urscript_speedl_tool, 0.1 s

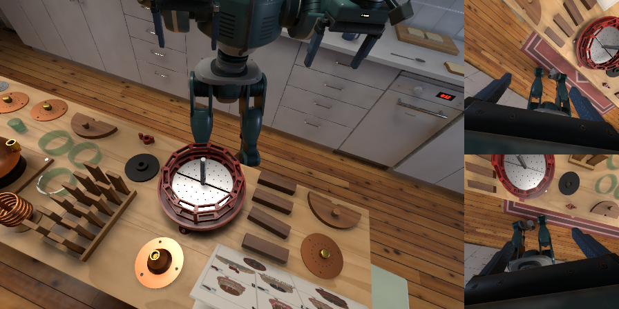R -76 260 517, 0 100 0, -99 0 -11, 110. L 264 247 476, 0 100 0, -99 0 -11, 110. Base. Camera 653, 9 80 60, 99 -11 0

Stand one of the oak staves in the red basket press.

speedl(in_tool([0.000, 0.000, 0.000, 0.00, 0.00, 0.00]), a=5) # right
rq_move(0) # right
speedl(in_tool([0.000, 0.000, 0.000, 0.00, 0.00, 0.00]), a=5) # left
rq_move(0) # left
set_base([-0.006, -0.135, 0.38])
